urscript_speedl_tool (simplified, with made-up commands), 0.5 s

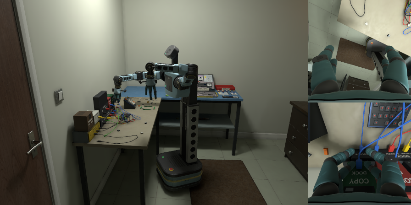R -380 667 2084, -11 99 1, -12 0 -99, 23, tips 19 -18 131, 19 21 132, -19 19 131, -19 -18 131. L -32 470 1587, 0 100 0, -30 0 96, 112, tips 19 66 131, 19 -66 131, -19 -66 131, -19 66 131. Base. Camera 1600, 0 31 95, 100 1 0

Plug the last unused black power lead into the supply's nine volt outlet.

right: speedl(in_tool([-0.004, -0.153, -0.028, 0.00, 0.04, 0.00]), a=5)
right: rq_move(211)
right: set_thumb([0.000, 0.000, 0.000])
right: set_index([0.000, -0.002, 0.000])
right: set_middle([0.000, 0.000, 0.000])
right: set_ring([0.000, 0.000, 0.000])
left: speedl(in_tool([0.000, 0.000, 0.000, 0.00, 0.00, 0.00]), a=5)
left: rq_move(0)
left: set_thumb([0.000, 0.000, 0.000])
left: set_index([0.000, 0.000, 0.000])
left: set_middle([0.000, 0.000, 0.000])
left: set_ring([0.000, 0.000, 0.000])
set_base([0.000, 0.000, 0.000])
